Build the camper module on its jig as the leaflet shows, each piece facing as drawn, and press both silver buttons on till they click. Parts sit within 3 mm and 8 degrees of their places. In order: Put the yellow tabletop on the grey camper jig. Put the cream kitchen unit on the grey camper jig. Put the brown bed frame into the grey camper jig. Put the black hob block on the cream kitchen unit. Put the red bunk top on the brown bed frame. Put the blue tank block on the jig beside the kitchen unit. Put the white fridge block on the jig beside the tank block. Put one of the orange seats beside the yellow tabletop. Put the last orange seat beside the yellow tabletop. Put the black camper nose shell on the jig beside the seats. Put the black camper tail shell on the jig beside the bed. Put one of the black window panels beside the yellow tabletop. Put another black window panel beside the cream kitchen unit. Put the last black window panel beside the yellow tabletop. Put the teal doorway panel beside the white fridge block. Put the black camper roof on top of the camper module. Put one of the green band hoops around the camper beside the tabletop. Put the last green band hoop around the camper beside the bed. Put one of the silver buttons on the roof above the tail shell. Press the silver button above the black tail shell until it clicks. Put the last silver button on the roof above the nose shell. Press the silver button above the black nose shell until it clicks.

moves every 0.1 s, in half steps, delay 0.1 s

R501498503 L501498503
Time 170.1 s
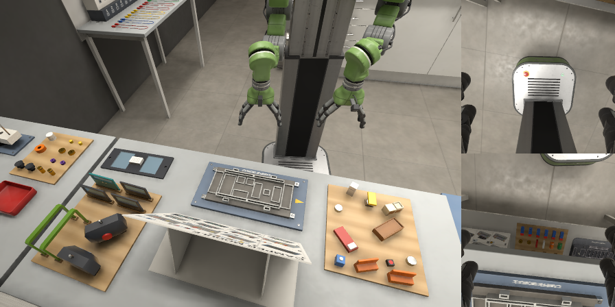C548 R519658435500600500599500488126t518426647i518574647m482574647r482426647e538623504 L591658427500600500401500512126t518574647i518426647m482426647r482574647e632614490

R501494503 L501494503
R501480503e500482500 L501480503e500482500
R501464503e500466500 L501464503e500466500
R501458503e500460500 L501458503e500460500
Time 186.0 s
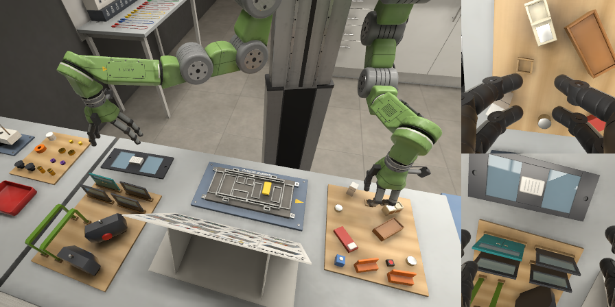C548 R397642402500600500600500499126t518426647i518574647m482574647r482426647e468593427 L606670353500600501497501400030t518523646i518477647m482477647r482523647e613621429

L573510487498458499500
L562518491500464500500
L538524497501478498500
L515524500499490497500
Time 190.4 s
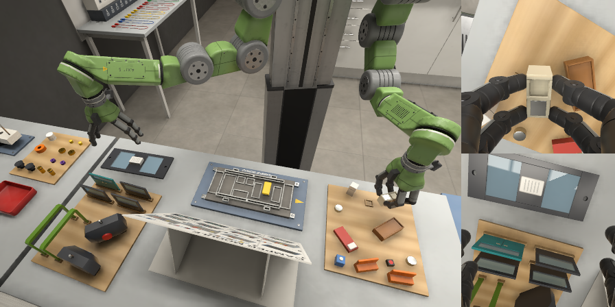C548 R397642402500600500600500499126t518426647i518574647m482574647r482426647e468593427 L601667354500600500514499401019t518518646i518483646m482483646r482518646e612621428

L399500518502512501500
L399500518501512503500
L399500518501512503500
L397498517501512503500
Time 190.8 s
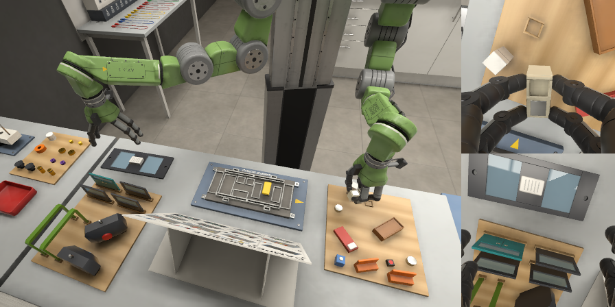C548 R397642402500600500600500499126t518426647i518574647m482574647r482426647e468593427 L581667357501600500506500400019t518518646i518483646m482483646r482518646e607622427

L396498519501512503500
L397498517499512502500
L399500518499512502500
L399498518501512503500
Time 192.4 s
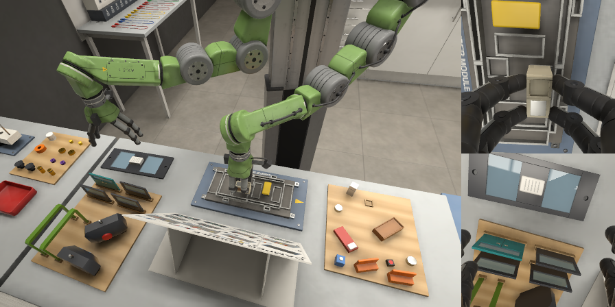C548 R397642402500600500600500499126t518426647i518574647m482574647r482426647e469593427 L497673371501600501473501404019t518518646i518483646m482483646r482518646e562607411

L504516502
hold
hold
hold
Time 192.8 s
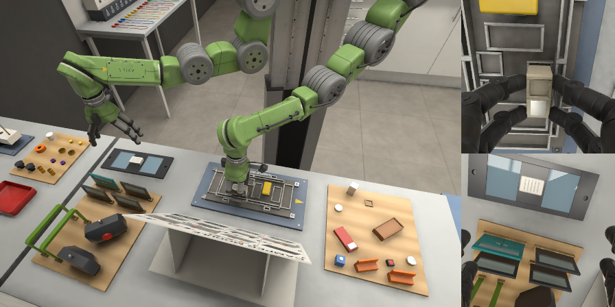C548 R397642402500600500600500499126t518426647i518574647m482574647r482426647e469593427 L497676371500600500473500404019t518518646i518483646m482483646r482518646e563608411

L500500500500500500500
L500504500
L502506501
L504508502
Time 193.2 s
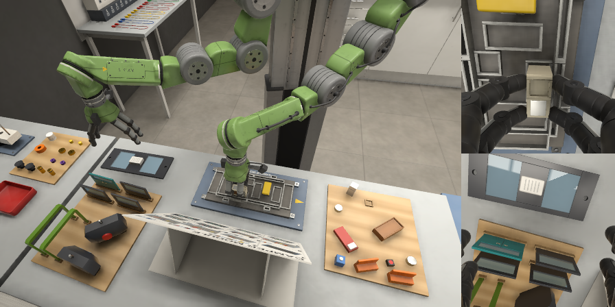C548 R397642402500600500600500499126t518426647i518574647m482574647r482426647e469593427 L496677370500600500473500404019t518518646i518483646m482483646r482518646e562608411

L504506502500500500500
L503504503
hold
hold
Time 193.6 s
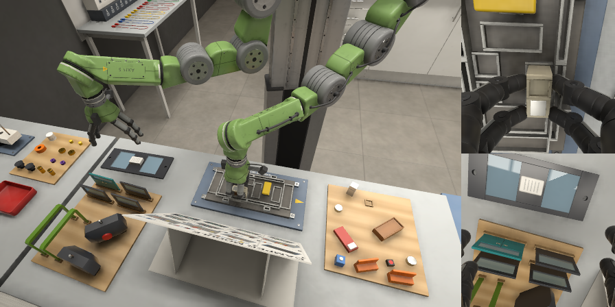C548 R397642402500600500600500499126t518426647i518574647m482574647r482426647e469593427 L497678371500600501473501404019t518518646i518483646m482483646r482518646e562608411

L502498501
hold
hold
hold
hold
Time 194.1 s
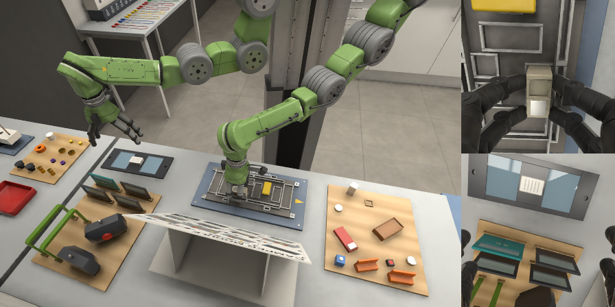C548 R397642402500600500600500499126t518426647i518574647m482574647r482426647e469593427 L496678370500600501473501404019t518518646i518483646m482483646r482518646e562608411

L504496502
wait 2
L503498503
hold
R501498509 Lt500496499i500506498m500506498r500494498
R495498517 L504500502t500499500i500501500m500501500r500499500
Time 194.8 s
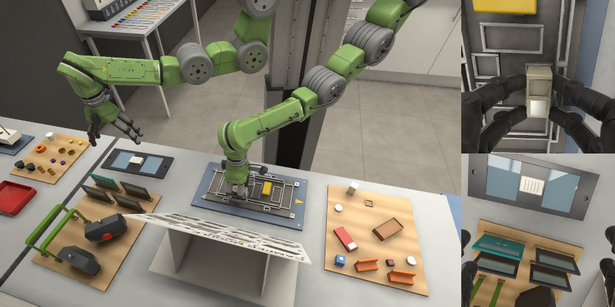C548 R397642402500600500600500499126t518426647i518574647m482574647r482426647e469593427 L497678370500600501473501404019t518518646i518483646m482483646r482518646e563608411

R486498538 Lt500501500i500499500m500499500r500501500
R477498560 Lt500502500i500499500m500498500r500501500
R467498579 Lt500502500i500498500m500498500r500502500
R459496591 Lt500502500r500502500
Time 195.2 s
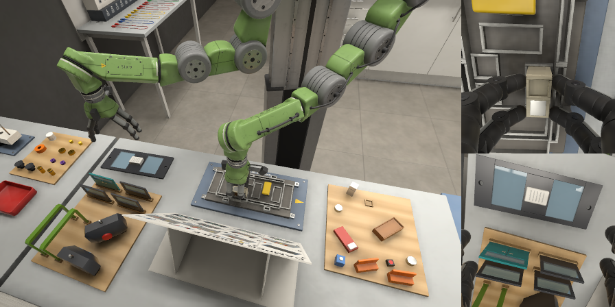C548 R391642414500600500600500499126t518426647i518574647m482574647r482426647e465592432 L497678370500600501473501404024t518521646i518481647m482480647r482520646e563608411

R459496598 L501492503t500501500
R459498598 L501480503i500498500m500498500
R460498594 L516468498500498500500t500504500i500494500m500494500r500505500
R464496585 L538462492501494498500t500510500i500489500m500489500r500511500
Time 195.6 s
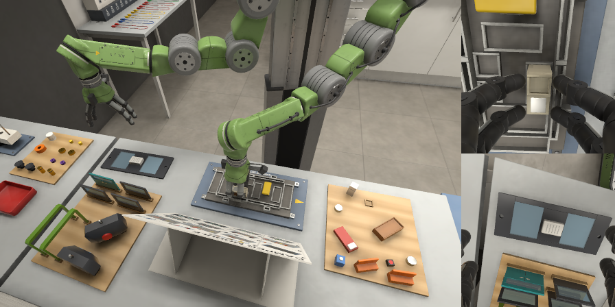C548 R383642432501600500600499499126t518426647i518574647m482574647r482426647e458589440 L497675370500600501473500404027t518522646i518479647m482479647r482521646e564609411

R474496567 L563468485501488498500t500510500i500489500m500489500r500511500
R485496546 L587482478500484500500t500507500m500493500
R494496524 L605496473500482500500
R501498509 L608502470501482498500
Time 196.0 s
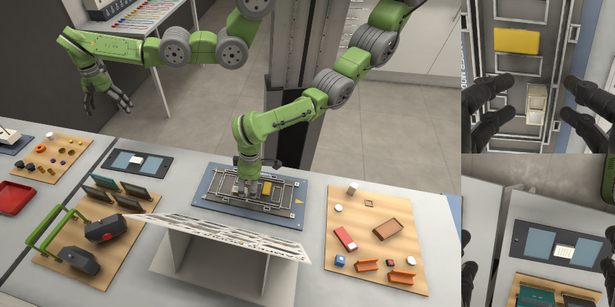C548 R377642444501600500600499499126t518426647i518574647m482574647r482426647e454587444 L511670366499600500482500402048t518532647i518468647m482468647r482532647e576615413

L606504471501482498500
L605504473501482498500
L605504473501480498500
R501498503 L605502473501480498500
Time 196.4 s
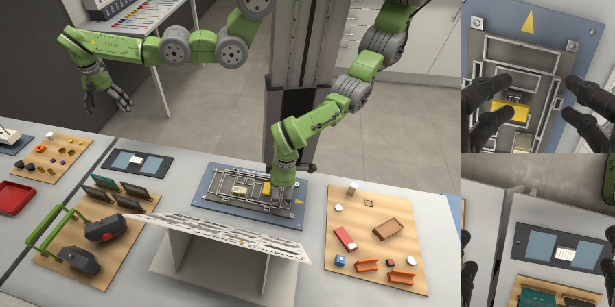C548 R377642445500600500600500499126t518426647i518574647m482574647r482426647e454587444 L534671360499600500496500400050t518533647i518467647m482467647r482533647e589620415

L608502472501482498500
L608504472499482497500
L608504472499482497500
L608502472501482498500
